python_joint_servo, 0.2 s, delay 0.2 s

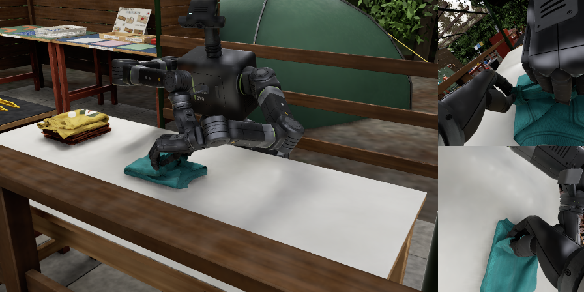R joints 113 -5 -88 75 89 -71 10, 496 173 66, 0 -25 -97, 34 91 -24, 0, tips 12 53 119, 22 52 124, 3 58 126, -12 50 122, -28 52 109. L joints 81 42 -49 72 116 -71 -49, 625 177 64, 0 -43 -90, -34 85 -40, 0, tips 17 -47 120, 20 -62 126, 4 -59 125, -13 -53 121, -28 -55 109. Torso joints 131. Base. Camera 1557 983 600, -78 -51 -36, -55 84 1
right.servo_j([1.968, -0.089, -1.533, 1.312, 1.546, -1.243, 0.175])
right.gripper.move(0.000)
right.move_thumb(0.012, 0.053, 0.119)
right.move_index(0.022, 0.052, 0.124)
right.move_middle(0.003, 0.058, 0.126)
right.move_ring(-0.012, 0.050, 0.122)
right.move_little(-0.028, 0.052, 0.109)
left.servo_j([1.407, 0.736, -0.858, 1.251, 2.019, -1.237, -0.857])
left.gripper.move(0.000)
left.move_thumb(0.017, -0.047, 0.120)
left.move_index(0.020, -0.062, 0.126)
left.move_middle(0.004, -0.059, 0.125)
left.move_ring(-0.013, -0.053, 0.121)
left.move_little(-0.028, -0.055, 0.109)
torso.move(0.131)
base.move(0.000, 0.000, 0.000)

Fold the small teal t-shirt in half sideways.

right.servo_j([1.954, -0.090, -1.541, 1.316, 1.529, -1.227, 0.181])
right.move_thumb(0.019, 0.073, 0.106)
right.move_index(0.019, 0.035, 0.115)
right.move_middle(0.004, 0.044, 0.119)
right.move_ring(-0.012, 0.051, 0.122)
left.servo_j([1.392, 0.737, -0.855, 1.244, 2.019, -1.235, -0.874])
left.move_thumb(0.019, -0.071, 0.106)
left.move_index(0.020, -0.038, 0.116)
left.move_middle(0.005, -0.047, 0.120)
